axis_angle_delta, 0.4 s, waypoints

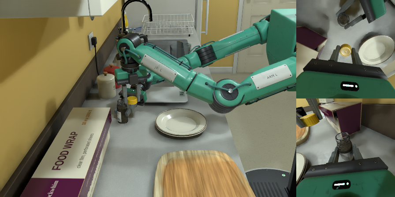R 819 236 49, 39 87 -30, 91 -41 1, 42. L 767 304 140, 1 0 -100, -93 -36 -1, 38. Camera 630 1330 642, 7 -90 -44, -100 -6 -3

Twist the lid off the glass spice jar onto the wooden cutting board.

right position: 0.0 0.0 0.0; rotation: 0.12 -0.99 0.01 0.1; gripper: 3.2
left position: -9.3 11.8 -1.3; rotation: 0.00 0.02 -1.00 19.8; gripper: 0.0
